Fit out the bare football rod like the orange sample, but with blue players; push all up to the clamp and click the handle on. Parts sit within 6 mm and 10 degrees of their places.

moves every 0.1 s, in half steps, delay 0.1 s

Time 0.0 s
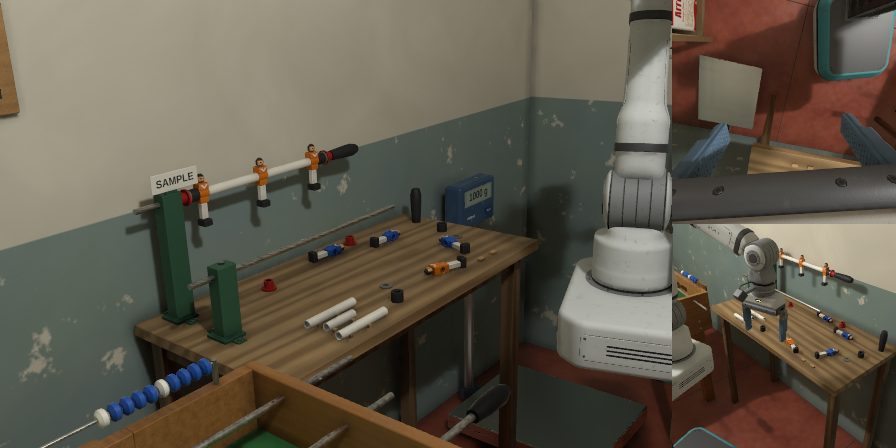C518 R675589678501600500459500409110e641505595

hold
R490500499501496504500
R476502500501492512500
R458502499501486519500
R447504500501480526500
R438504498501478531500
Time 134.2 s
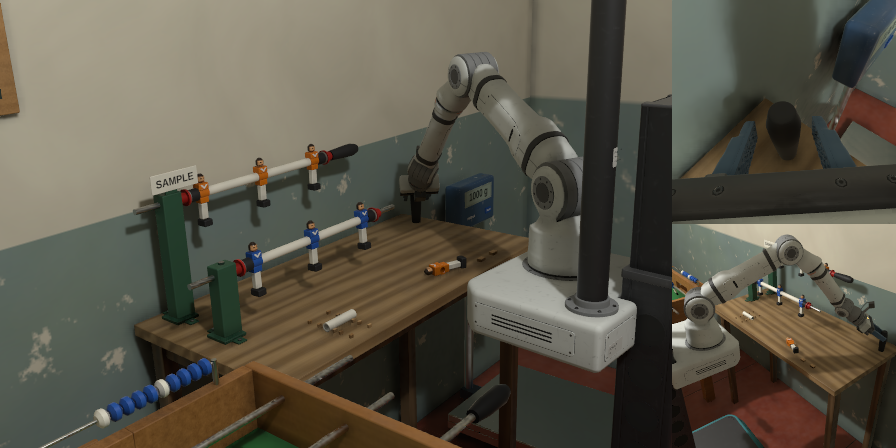C518 R551658790498557582600500502054e576559682

hold
hold
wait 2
R500498500500500500468
hold
hold
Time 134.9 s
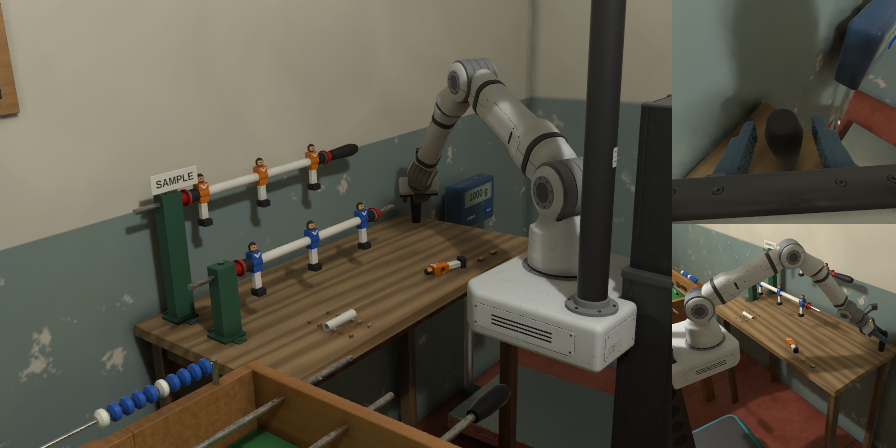C518 R550659792498557582600500502052e576560683

hold
hold
hold
hold
hold
R501488497498500501500
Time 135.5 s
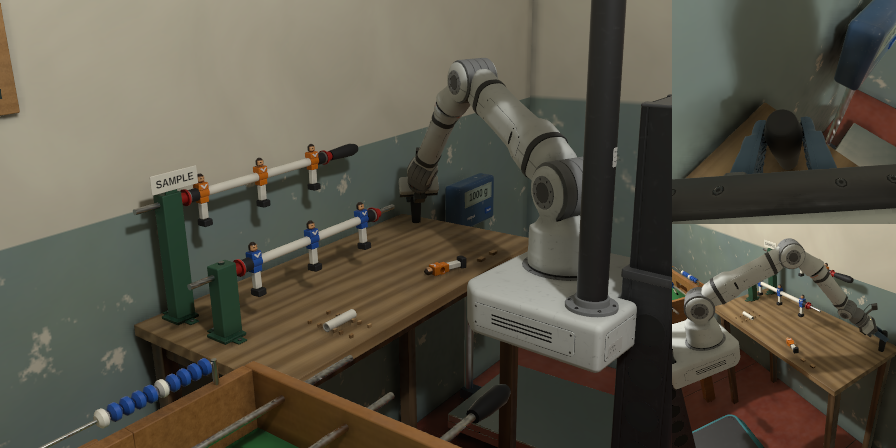C518 R550659792498557582600500502032e576560683

R499466496
R499458484492498506500
R496472466483498514500
R495492450474498522500
R495498446471498525500
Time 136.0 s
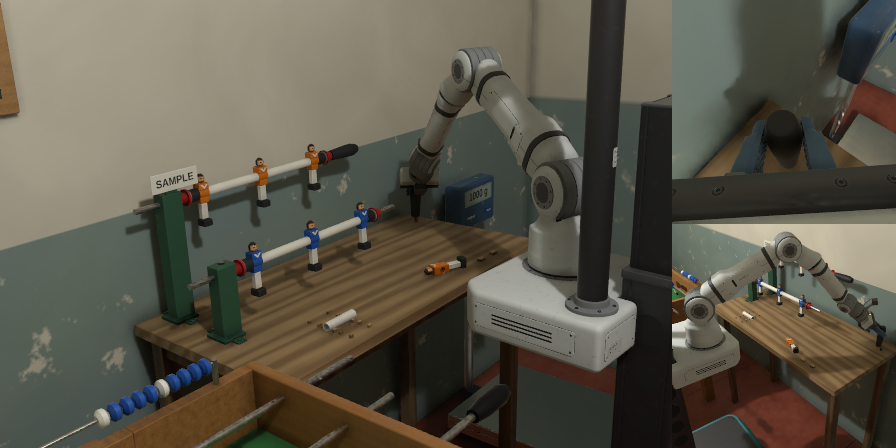C518 R550654786492565576600509503032e578551679

R496500445469496526500
R496500445469498526500
R497502442469498526500
R495500443472498526500
R495498443472500526500
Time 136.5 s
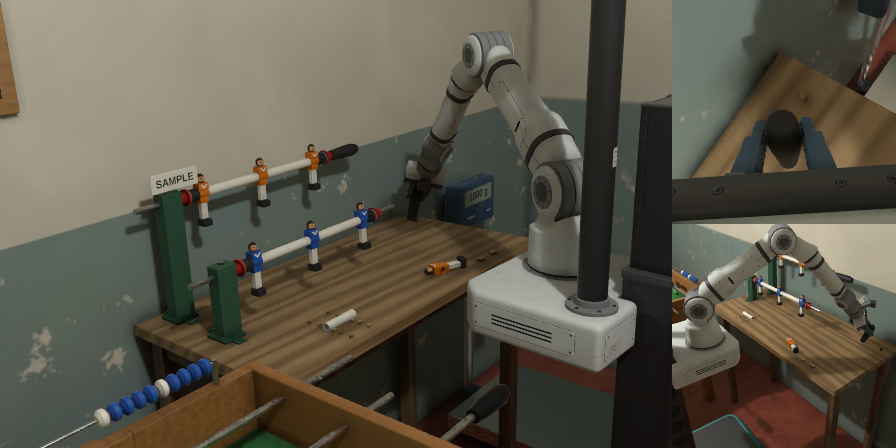C518 R549654772475578557595531500032e584543675

R494498444470500527500
R494498444470500527500
R495498443470500527500
R494496444472500526500
R495496446472500526500
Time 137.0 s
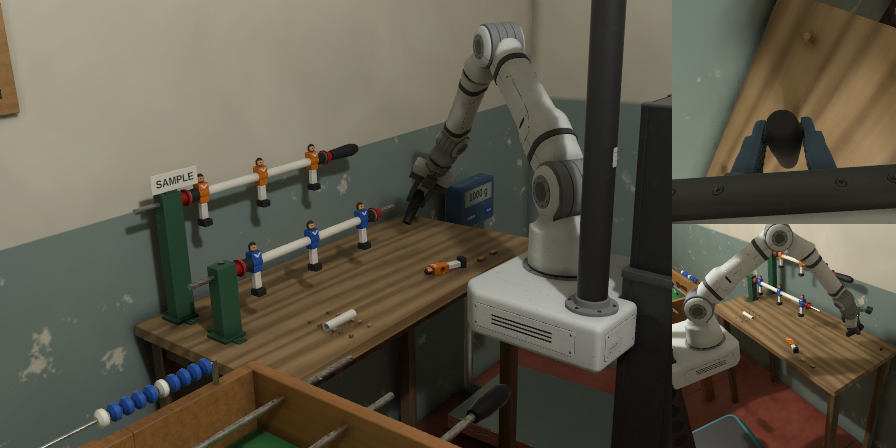C518 R547653758456582536586551489032e590539673

R494496448472500526500
R496496447470500527500
R495494446470498527500
R493494447470500527500
R494494448472500526500
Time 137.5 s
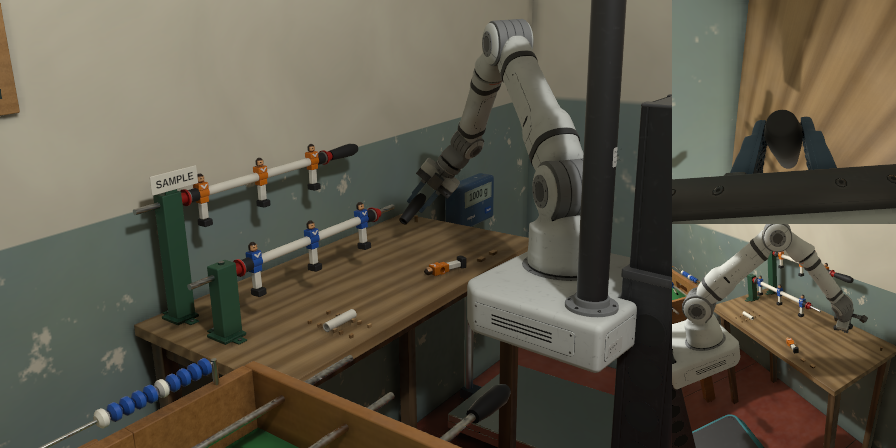C518 R546652745437576516572565475032e594539674

R495492450472500526500
R495492450472500526500
R496492452471500525500
R495492457472500523500
R496492466479500519500
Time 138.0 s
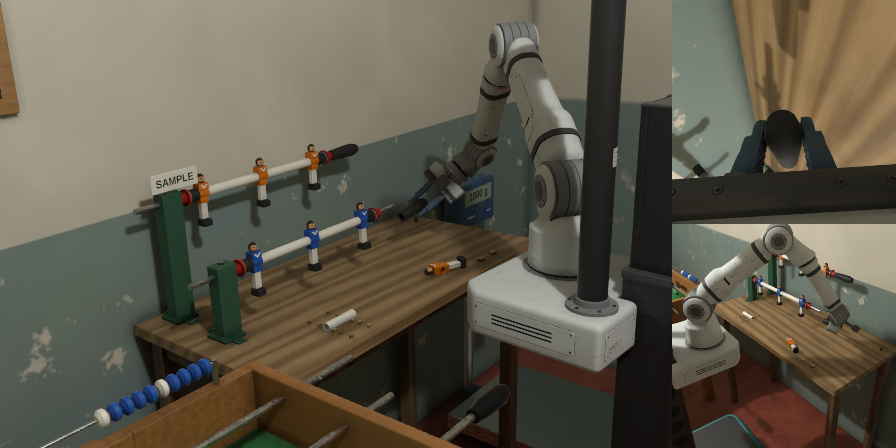C518 R545651733422563499557570458032e598541676

R497496478487500513500
hold
hold
hold
hold
R496490501498500501500
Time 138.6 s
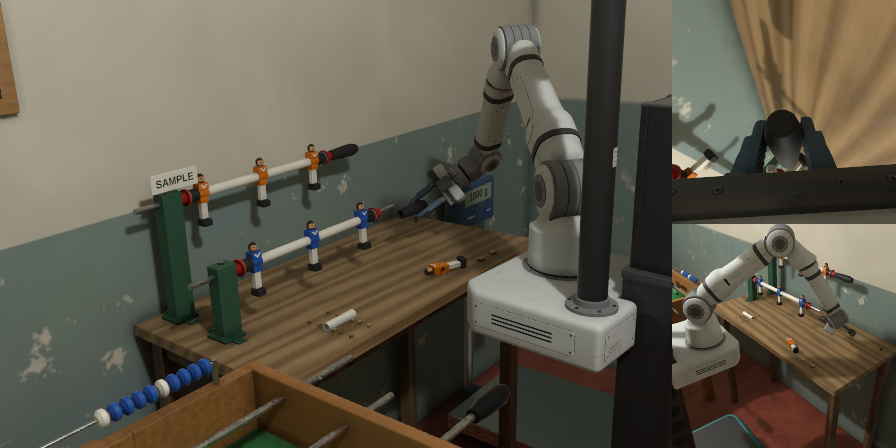C518 R544650730419558495553571454032e599542677

R491482504
R484476506498498501500
R484478506
R488482503
R490488499
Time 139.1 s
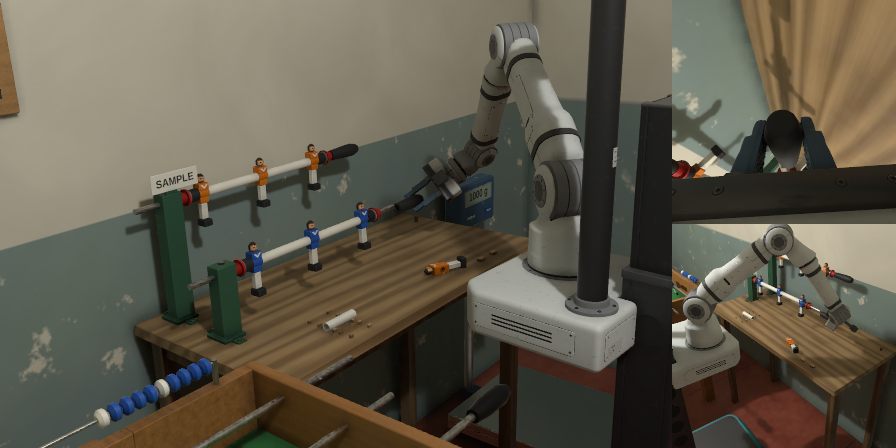C518 R541646731418558494553571453032e598540676

R492494496498498501500
R493498493
R491500490
R488498486
R485498481
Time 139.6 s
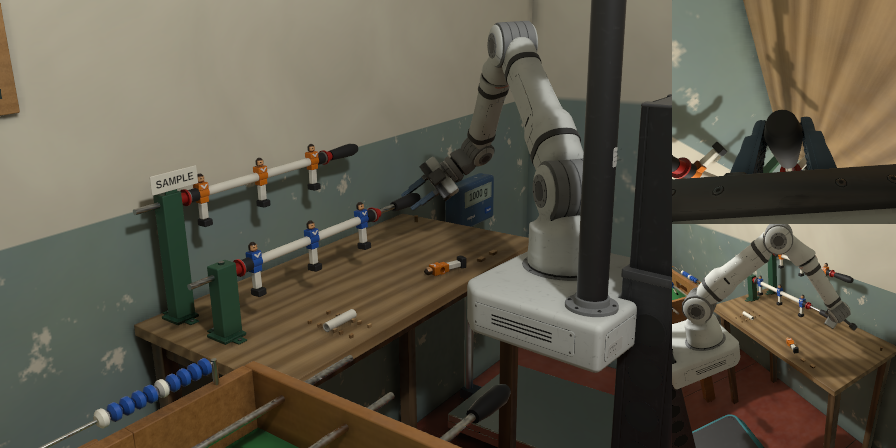C518 R539645729418557493553571453032e596539675

R480498477
R473500467
R466500460
R465500459
R468500464
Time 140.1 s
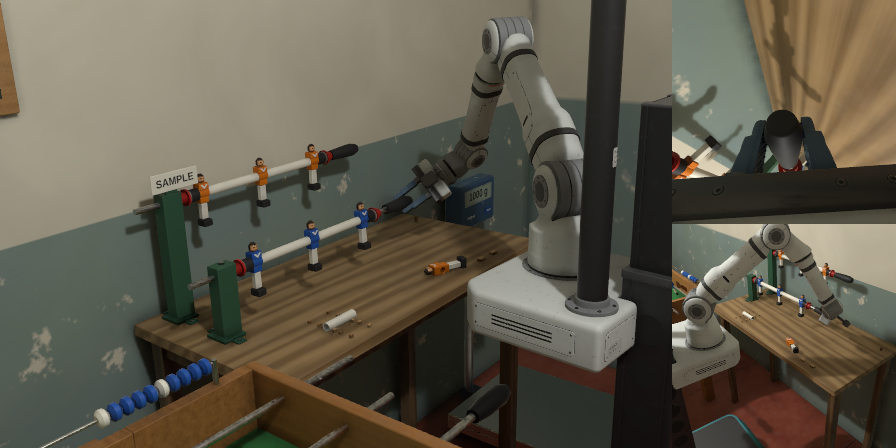C518 R532645721418557493553571453032e592536671

R477500472
R484500480
R487500485500500500500
R484500480
R479500476
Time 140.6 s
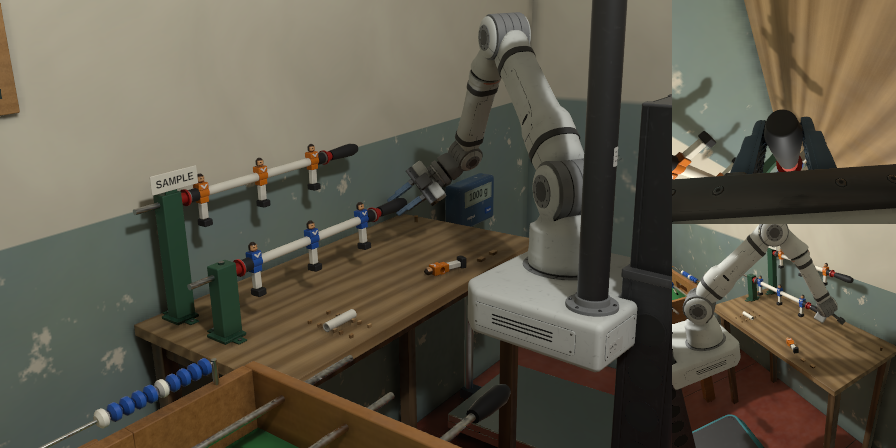C518 R529645718418558494553571453032e590534669

R478500474
R475500471
R474500469
hold
hold
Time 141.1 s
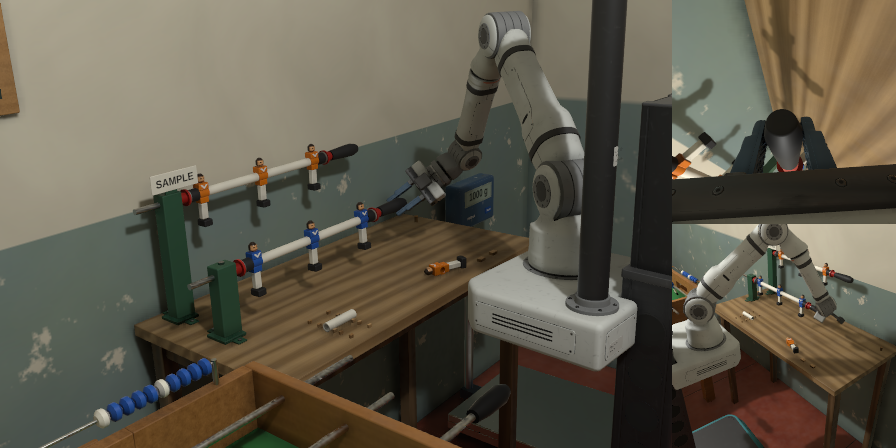C518 R529645718419558496553571453032e590534668

R484500480
R492500488
R499500496
R504500502
R505500504
hold
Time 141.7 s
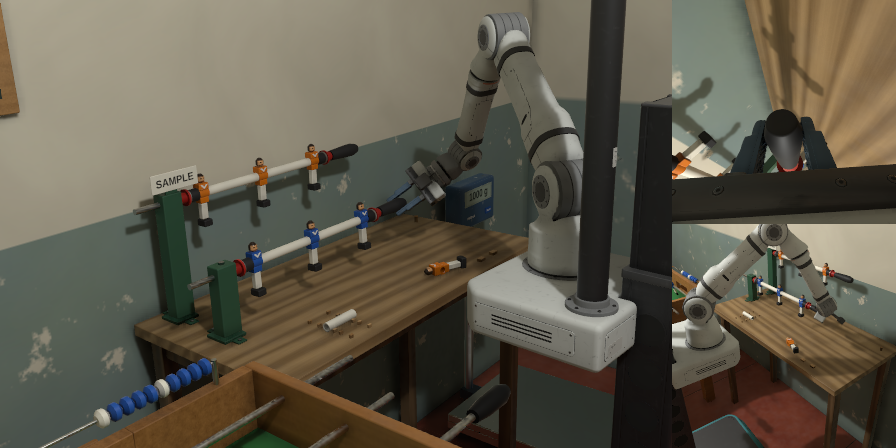C518 R529645718418557494553571453032e590535670

hold
R504500502500500500528
R502500499
hold
R502496499
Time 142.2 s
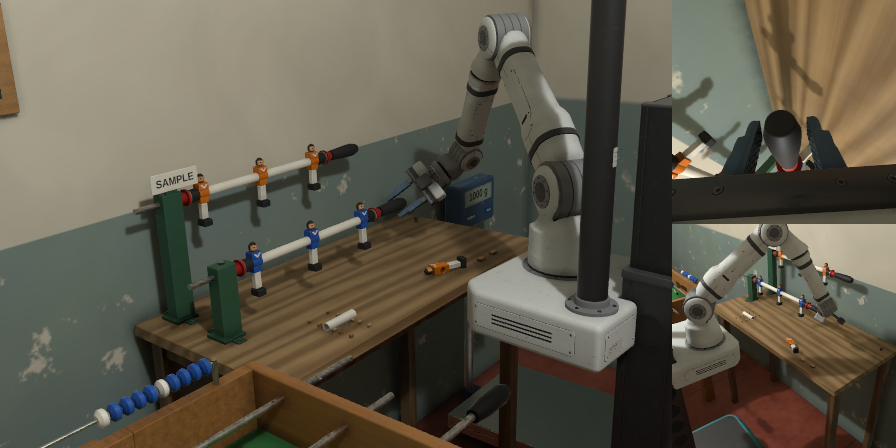C518 R529645718418557494553571453053e591535670

R518484502
R540472502
R564458495
R579452485
R583454466
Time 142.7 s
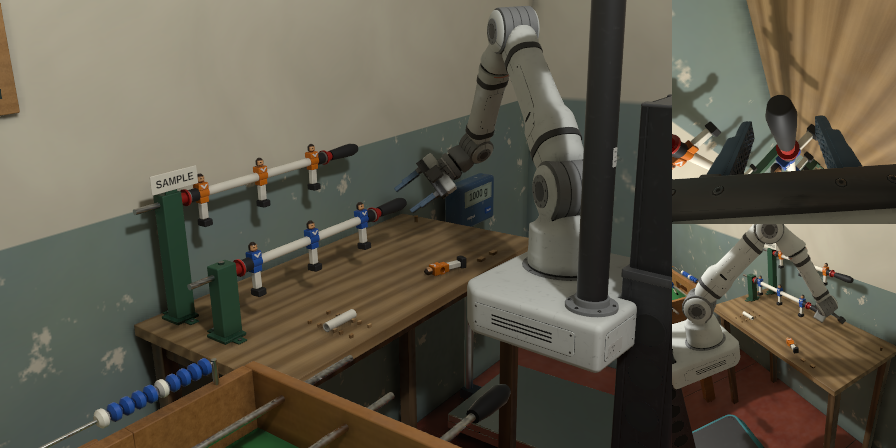C518 R540637717418557494553571453060e598529665

R580464446
R577470436
R576472434
R575472432
R570476436
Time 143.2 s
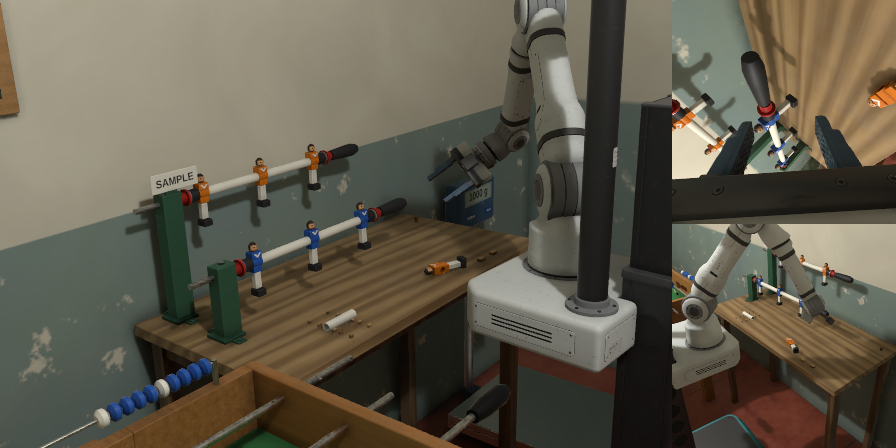C518 R560629702418557494553571453060e608519653

R556480448
R542486462
R521492481
R507498493
hold
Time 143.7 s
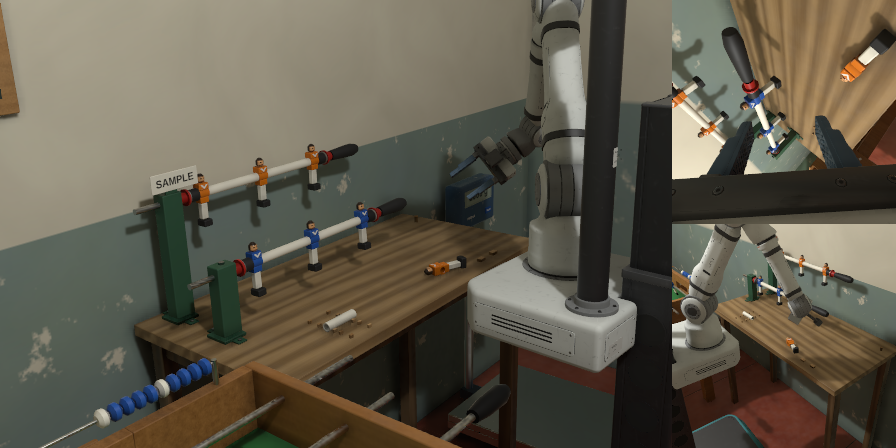C518 R570626694418557494553571453060e613515646

hold
hold
hold
hold
hold
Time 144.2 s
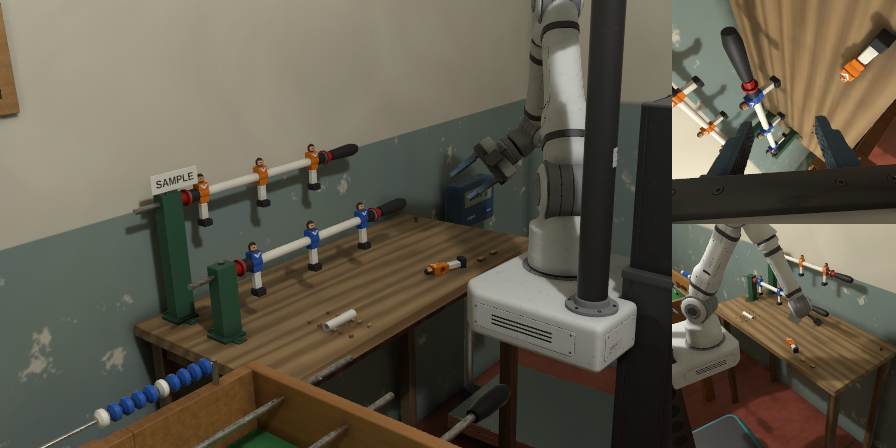C518 R570626694418557494553571453060e613515646

hold
hold
hold
hold
hold
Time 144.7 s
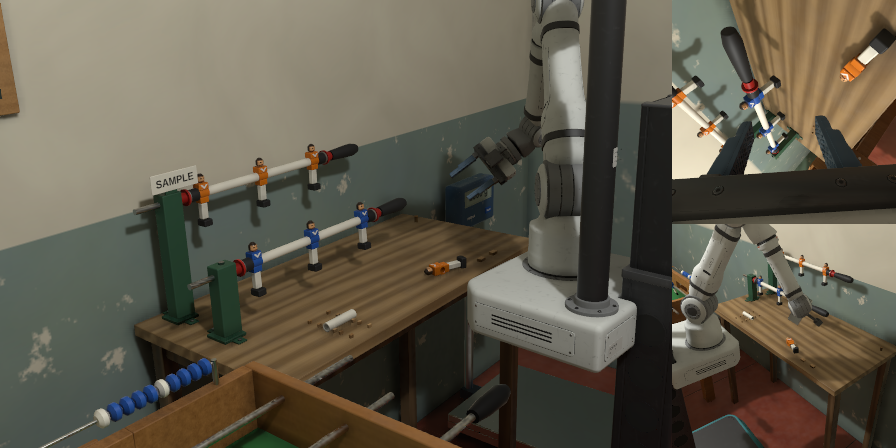C518 R570626694418557494553571453060e613515646

done
